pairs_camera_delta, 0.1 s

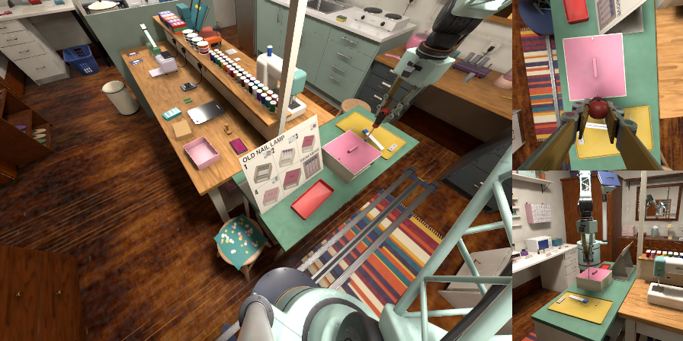R 567 -246 754, 0 56 83, -37 -77 52, 31. Base. Camera 1565, 0 -55 -83

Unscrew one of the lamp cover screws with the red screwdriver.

position x=+1 y=+2 z=+1 rotation rx=+0.5 ry=-11.9 rz=-17.9 grip=-31 | base forward=+0 left=+0 turn_left=+0.0
